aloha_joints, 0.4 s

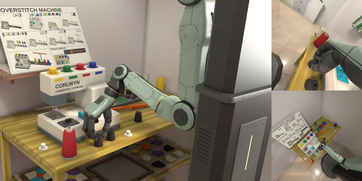R joints -6 -9 115 36 -98 -74, 375 155 46, 0 -2 -100, 4 100 -2, 22, tips 20 33 149, 31 74 150, 8 74 150, -13 50 71. Torso joints 675. Base. Camera -598 759 615, 74 -60 -31, -61 -79 6
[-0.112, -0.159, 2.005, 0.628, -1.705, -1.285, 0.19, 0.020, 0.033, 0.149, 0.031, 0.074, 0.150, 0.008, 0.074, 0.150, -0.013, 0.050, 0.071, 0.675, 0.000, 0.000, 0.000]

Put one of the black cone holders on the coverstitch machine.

[-0.078, -0.141, 2.088, 0.643, -1.785, -1.225, 0.06, 0.020, 0.047, 0.146, 0.030, 0.068, 0.149, 0.007, 0.066, 0.147, -0.013, 0.051, 0.068, 0.675, 0.000, 0.000, 0.000]
